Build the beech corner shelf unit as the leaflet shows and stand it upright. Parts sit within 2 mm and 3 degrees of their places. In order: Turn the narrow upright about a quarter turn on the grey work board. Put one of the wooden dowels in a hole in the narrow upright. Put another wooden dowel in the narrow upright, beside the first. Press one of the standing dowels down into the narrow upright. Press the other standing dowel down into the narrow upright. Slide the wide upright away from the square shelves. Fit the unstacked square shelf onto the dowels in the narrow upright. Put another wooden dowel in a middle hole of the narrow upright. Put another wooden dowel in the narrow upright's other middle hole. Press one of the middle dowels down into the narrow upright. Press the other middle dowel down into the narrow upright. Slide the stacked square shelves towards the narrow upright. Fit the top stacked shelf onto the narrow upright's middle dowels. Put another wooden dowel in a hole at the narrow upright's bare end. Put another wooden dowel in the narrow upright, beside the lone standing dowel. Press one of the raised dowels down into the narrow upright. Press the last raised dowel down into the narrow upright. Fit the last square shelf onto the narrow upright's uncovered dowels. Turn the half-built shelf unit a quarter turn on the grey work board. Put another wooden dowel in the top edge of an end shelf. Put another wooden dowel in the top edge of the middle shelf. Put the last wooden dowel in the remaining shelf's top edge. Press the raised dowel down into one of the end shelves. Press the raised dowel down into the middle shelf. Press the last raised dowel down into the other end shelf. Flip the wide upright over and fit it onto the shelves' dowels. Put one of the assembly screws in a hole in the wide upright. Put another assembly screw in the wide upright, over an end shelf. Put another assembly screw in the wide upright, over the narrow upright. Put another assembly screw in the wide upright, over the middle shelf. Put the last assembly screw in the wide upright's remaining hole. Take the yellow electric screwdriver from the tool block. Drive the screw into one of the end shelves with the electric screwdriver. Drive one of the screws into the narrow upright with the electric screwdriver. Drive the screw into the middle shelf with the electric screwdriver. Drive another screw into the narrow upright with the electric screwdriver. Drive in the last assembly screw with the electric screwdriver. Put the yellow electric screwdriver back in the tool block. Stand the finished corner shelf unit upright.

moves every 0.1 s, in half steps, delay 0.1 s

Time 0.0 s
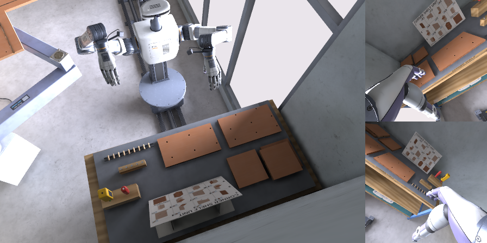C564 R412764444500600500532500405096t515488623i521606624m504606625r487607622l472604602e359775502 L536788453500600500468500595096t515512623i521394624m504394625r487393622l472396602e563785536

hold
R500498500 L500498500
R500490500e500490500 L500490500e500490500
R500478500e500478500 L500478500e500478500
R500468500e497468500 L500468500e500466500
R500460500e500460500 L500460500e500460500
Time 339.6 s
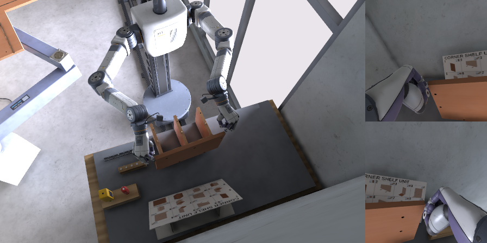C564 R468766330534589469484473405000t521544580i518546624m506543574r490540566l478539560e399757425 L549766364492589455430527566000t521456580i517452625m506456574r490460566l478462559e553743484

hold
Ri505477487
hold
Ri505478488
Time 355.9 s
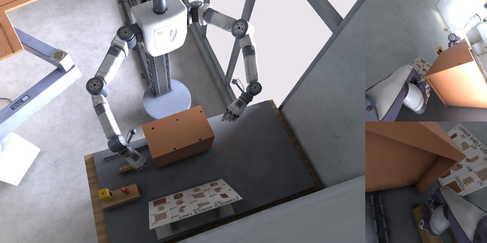C564 R444836346500600500586500449008t517531606i518564607m506543574r490540566l479539559e388776429 L555797395457583464553555565000t521456580i518452625m506456574r490460566l478462559e579744501

hold
hold
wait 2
Rt500505500i500495500
hold
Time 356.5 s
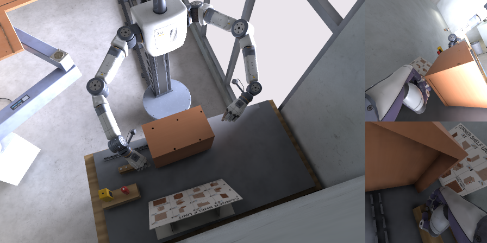C564 R444836346500600500586500449007t517531606i518563608m506543574r490540566l479539559e388776429 L555797395457583464553555565000t521456580i518452625m506456574r490460566l477462559e579744501

hold
Ri500495500
Ri500495500
Rt500497500i500499500
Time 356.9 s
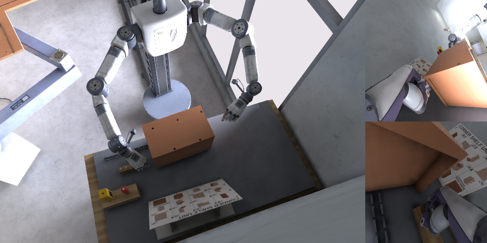C564 R444836346500600500586500449000t517535606i518558608m506543574r490540566l479539559e388776429 L555797395457583464553555565000t521456580i518452625m506456574r490460566l478462559e579744501

Rt500499499i500500499m500500499r500500499l500500499
Rt501499499m500500498r500500498l500500498
R500496500t501502499i501498499m500500497
R500488500r500501498
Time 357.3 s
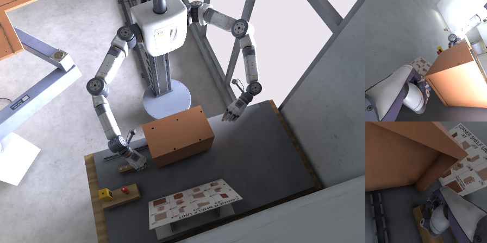C564 R444836346500600500586500449002t518534606i519558608m506543573r490540564l478539558e388776429 L555797395457583464553555565000t521456580i518452625m506456574r490460566l478462559e579744501

R500480500i500498500m500500498l501500499
R499474501t500501500
R499470501r500500499
R500468500i500498499
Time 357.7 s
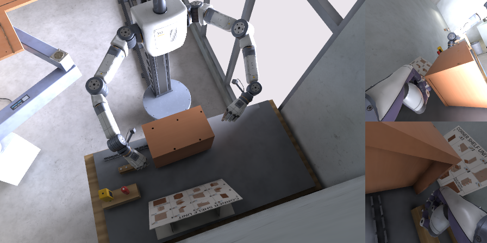C564 R444831346500600500586500449001t518534606i518557608m506543571r490541563l479539557e387774429 L555797395457583464553555565000t521456580i518452625m506456574r490460566l478462559e579744501

R503462500t500502500
R503456500e496476501
R499448504e492470500
R496440510
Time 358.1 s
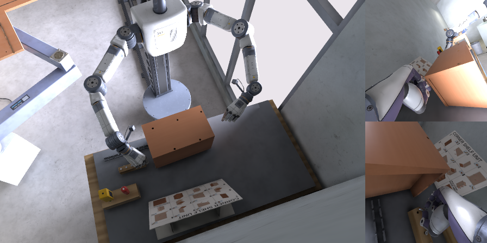C564 R444822346500600500586500449000t518535606i519556607m506543571r490541563l479539557e386770429 L555797395457583464553555565000t521456580i518452625m506456574r490460566l477462559e579744501

R493422521
R491396528i500499500
R488380534t499503500i500496500m500500504r500499503l500500503
R490376535t500504500
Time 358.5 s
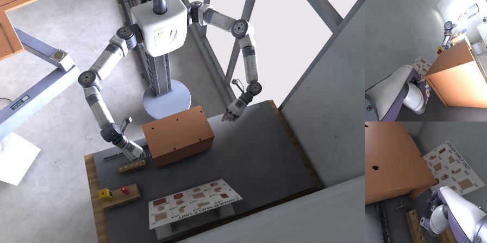C564 R442802351500600500586500448000t518537606i519554607m506543571r490540563l479539557e380763432 L555797395457583464553555565000t521456580i518452625m506456574r490460566l477462559e579744501

R501382538t500504500r500500503e481456515
R522394546500504500500t500504500i500498500
R551420553501508501500t500504500
R549460539501508501500t500501499m500501499r500500499l500500499
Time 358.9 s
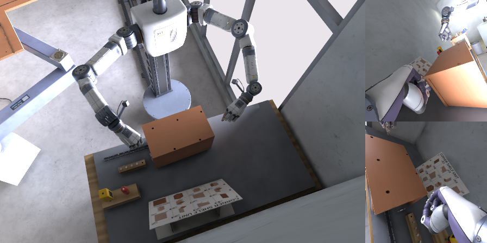C564 R446780361500600499584500446000t517541607i519553608m506543574r490540566l479539560e378755434 L555797395457583464553555565000t521456580i518452625m506456574r490460566l477462559e579744501

Ri500497499m500501498r500500498l500500498
Rt500501499m500500498r500500497
Rm500500498l500500498
Rm500500498
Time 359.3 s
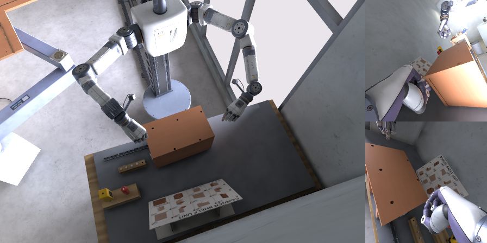C564 R449779363499600500583500444000t517540606i519552608m506543572r490540563l479539558e378754434 L555797395457583464553555565000t521456580i518452625m506456574r490460566l478462559e579744501

hold
hold
Rt505502500i500503502m500500501
Rt523513500i497522511m499500517r500497505l501500501
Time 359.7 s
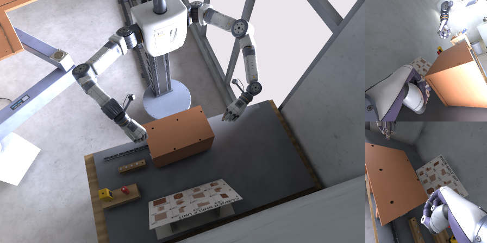C564 R449779363499600500583500445000t518540607i519552609m507544571r490540563l478539557e378754434 L555797395457583464553555565000t521456580i518452625m506456574r490460566l478462559e579744501

Rt539527494i500561509m497528549r498509538l500500517
Rt541541482i503577494m496581548r493552557l492522543
Rt524547472i508562483m497603518r492598534l483565539
Rt503540471i509536479m501579489r494597498l478581512
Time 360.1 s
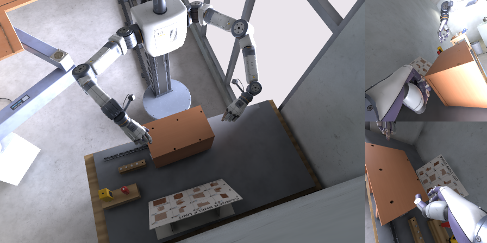C564 R449779363499600500583500445027t566578593i521627611m502613626r485585621l473558600e378754434 L555797395457583464553555565000t521456580i518452625m506456574r490460566l477462559e579744501

Rt491525481i505510493r499550485l485557492
Rt492510493i501497503m502510491l495521489
Rt497495504i493472520m499481511r501490507l499504497
Rt495479511i490442526m499427512r502452515l503478511
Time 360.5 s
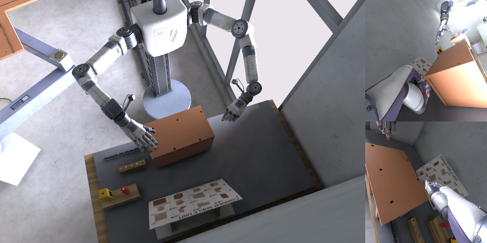C564 R449779363499600500583500445022t558601576i524631609m504644610r483634607l458616592e378754434 L555797395457583464553555565000t521456580i518452625m506456574r490460566l478462559e579744501

Rt484464512i494421517m501401480r505414492l513438504
Rt471455503i498437505m503423457r506417456l519426478
Rt471464496i500466498m502466458l515447458
Rt480476494i500490498m501493482l509481466
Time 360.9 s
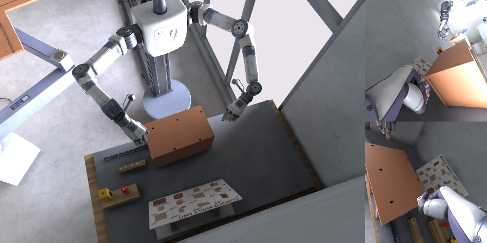C564 R449779363499600500583500445000t532557585i517552626m506545583r490541578l475541577e378754434 L555797395457583464553555565000t521456580i518452625m506456574r490460566l478462559e579744501

Rt490489497i500496499m500498493
Rt495497496i500498499m500499495r500500495l501500495
R499504496502508493500t498498498i500497499l500500496
R499510490502518482500i500498500
